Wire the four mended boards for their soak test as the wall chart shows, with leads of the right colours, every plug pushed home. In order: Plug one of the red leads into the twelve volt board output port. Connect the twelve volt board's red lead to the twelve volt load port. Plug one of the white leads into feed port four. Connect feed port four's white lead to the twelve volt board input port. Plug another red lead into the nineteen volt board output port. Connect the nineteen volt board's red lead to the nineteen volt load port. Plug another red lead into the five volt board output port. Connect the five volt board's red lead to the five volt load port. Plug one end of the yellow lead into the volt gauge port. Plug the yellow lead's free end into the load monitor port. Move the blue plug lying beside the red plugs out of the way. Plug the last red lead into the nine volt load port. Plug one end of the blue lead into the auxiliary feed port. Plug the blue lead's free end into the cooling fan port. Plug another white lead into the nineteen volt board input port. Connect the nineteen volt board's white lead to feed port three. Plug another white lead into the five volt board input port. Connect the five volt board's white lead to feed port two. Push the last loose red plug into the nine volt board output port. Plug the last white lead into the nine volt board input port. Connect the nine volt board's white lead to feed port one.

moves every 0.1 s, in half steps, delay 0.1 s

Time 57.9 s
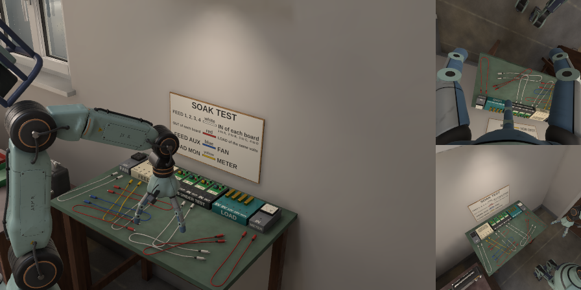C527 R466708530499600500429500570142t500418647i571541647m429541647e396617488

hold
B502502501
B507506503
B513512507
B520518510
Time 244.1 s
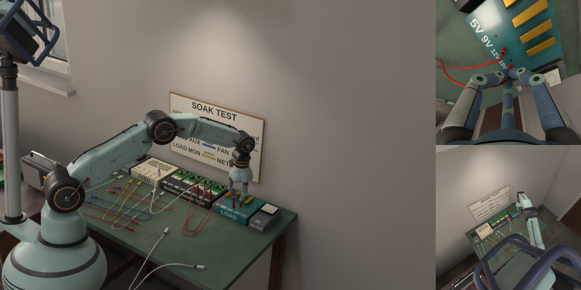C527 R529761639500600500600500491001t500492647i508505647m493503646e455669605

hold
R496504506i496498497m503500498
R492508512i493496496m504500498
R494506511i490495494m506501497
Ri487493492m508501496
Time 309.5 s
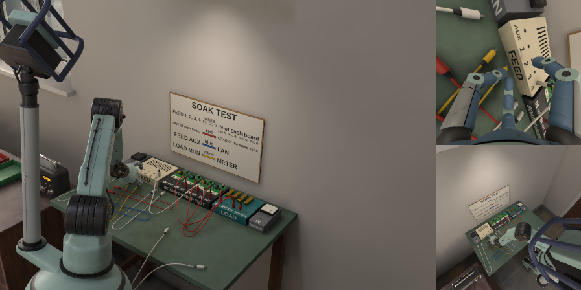C527 R416778697525567570593463502036t500488646i547527647m490506647e409660611

R502518504
R500516500
R500508496
R499502492
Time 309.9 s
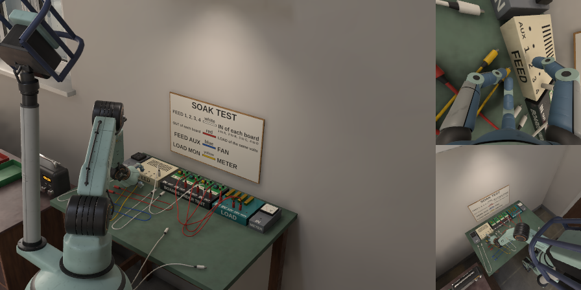C527 R416781698525567570593463502036t500488646i547527647m490506647e409663613

R496500486m499499500
R495500483
R495500478
R495500478
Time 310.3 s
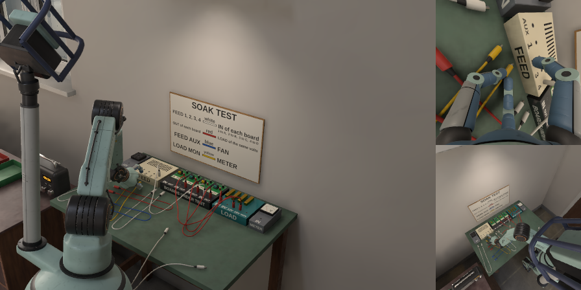C527 R415781695525567570593463502036t500488646i547527647m490506647e409663613

R496500485
hold
hold
hold
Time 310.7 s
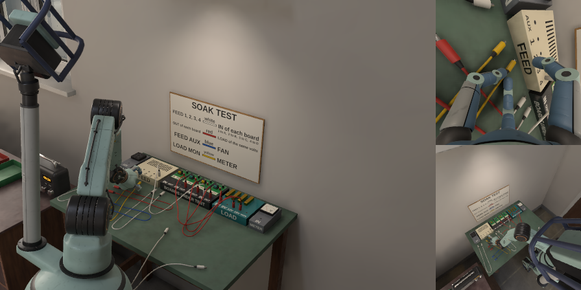C527 R415781692525567570593463502036t500488646i547527647m490506647e409661612

Rt500498500m498502500
Rt500491500m494504500
hold
hold
hold
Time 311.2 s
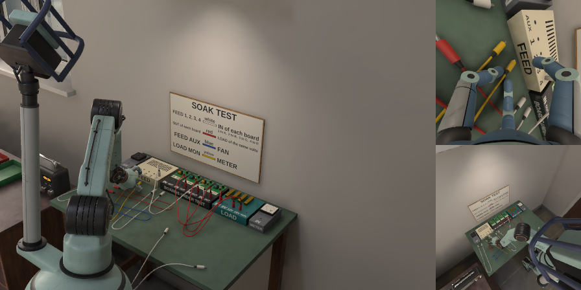C527 R415781692525567570593463502045t500480646i547527647m485509647e409661612

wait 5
Ri509505500
hold
Ri509505500
Ri507504500
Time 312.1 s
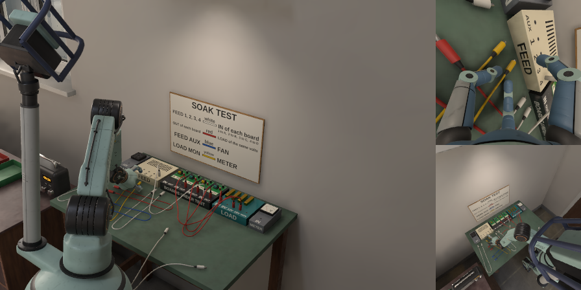C527 R415781692525567570593463502052t500479646i554531647m484509647e409661612

Ri506503500
Ri506503500
Ri505503500
Ri505503500
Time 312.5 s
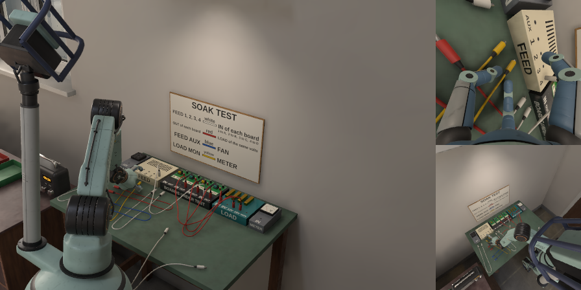C527 R415781692525567570593463502058t500479646i562535647m484509647e409661612

hold
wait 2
R503496501493496514500
R505490502485494526500
R507486501480492528500
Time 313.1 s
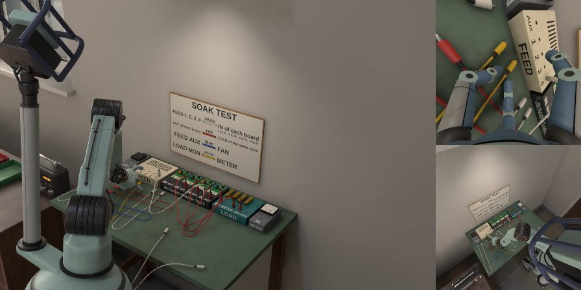C527 R415781692522569569594467504061t500479646i566538647m484509647e410660611

R505488502477492527500
R504486505475492524500
R502486504473490523500
R502486504471490519500
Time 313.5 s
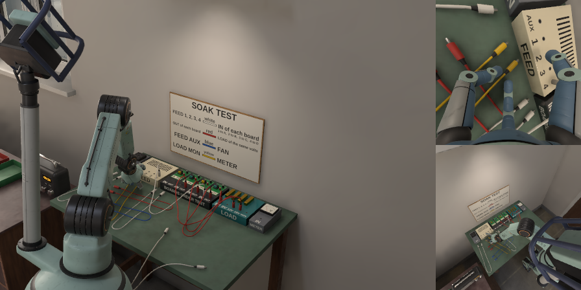C527 R415779692503582557598487513061t500479646i566538647m484509647e417656608

R502486504469490513500
R503488501466490506500
R498488501466490502500
R497490499466490497500
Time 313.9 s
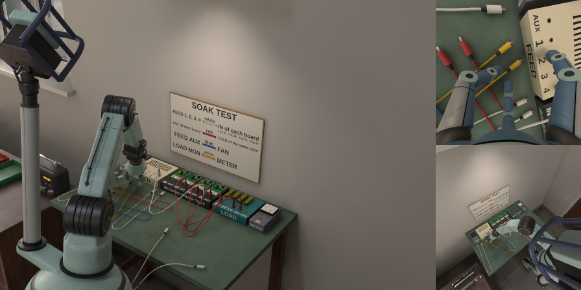C527 R415776692490593536598501522061t500479646i566538647m484509647e420657608

R497492497465492493500
R497492497467494488500
R495494493470496487500
R491494478478498490500
